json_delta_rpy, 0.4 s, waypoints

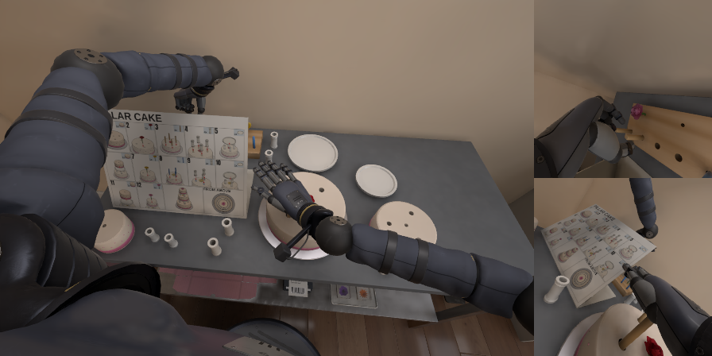R 434 158 108, 26 40 -88, 49 74 47, 29, tips 55 104 74, 27 143 97, 4 154 102, -18 145 98, -40 123 85. L 610 534 132, -24 8 -97, -35 -94 1, 20, tips 15 -22 124, 15 -71 125, 7 -44 74, -10 -40 66, -22 -39 60. Base. Head 25 53. Camera 118 31 665, 55 26 -80, 42 -91 0

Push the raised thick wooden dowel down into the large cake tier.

{"right": {"position": {"x": -0.5, "y": -0.3, "z": 0.1}, "thumb": {"thumb_x": 0.4, "thumb_y": -0.2, "thumb_z": 0.0}, "index": {"index_x": 0.0, "index_y": 0.1, "index_z": -0.1}, "middle": {"middle_x": -0.1, "middle_y": 0.0, "middle_z": 0.0}, "ring": {"ring_x": 0.1, "ring_y": 0.0, "ring_z": 0.1}, "little": {"little_x": 0.1, "little_y": -0.2, "little_z": 0.2}}, "left": {"position": {"x": -29.0, "y": 20.5, "z": -10.7}, "rotation": {"roll": 0.2, "pitch": 0.0, "yaw": 3.7}, "thumb": {"thumb_x": 0.0, "thumb_y": -0.1, "thumb_z": 0.0}, "index": {"index_x": 0.0, "index_y": 0.2, "index_z": 0.0}, "middle": {"middle_x": 0.0, "middle_y": -0.1, "middle_z": 0.2}, "ring": {"ring_x": -0.1, "ring_y": -0.1, "ring_z": -0.1}, "little": {"little_x": 0.2, "little_y": 0.1, "little_z": -0.1}}}
